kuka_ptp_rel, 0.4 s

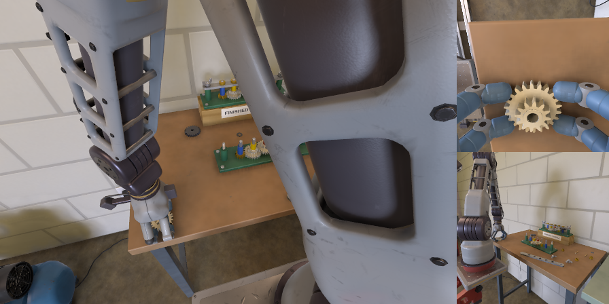R joints -45 23 136 0 22 45, 562 265 -3, 0 0 -100, 100 -1 0, 37, tips 18 -26 130, 18 26 130, -18 27 130, -18 -26 130. Torso joints 377. Base. Head -15 48. Camera 300 169 497, 65 -18 -74, -26 -97 0

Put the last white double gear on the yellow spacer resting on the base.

PTP_REL {A1 0.29, A2 -3.84, A3 -0.36, A4 -0.04, A5 4.19, A6 -0.24}
GRIP(22.3)
